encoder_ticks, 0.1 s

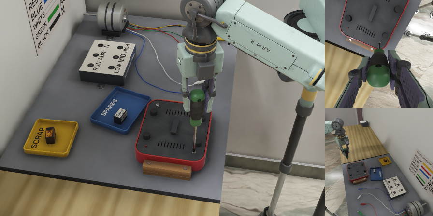R joints -96 111 57 118 54 106 47, 522 163 223, 0 0 -100, -99 -16 0, 31. Torso joints 584. Base. Camera 659 885 886, -6 -73 -68, -100 8 0
961,3316,2700,3392,2667,3252,2582,31,584,0,0,2048

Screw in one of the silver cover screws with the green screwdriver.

949,3320,2700,3398,2667,3241,2273,1,585,0,0,2048
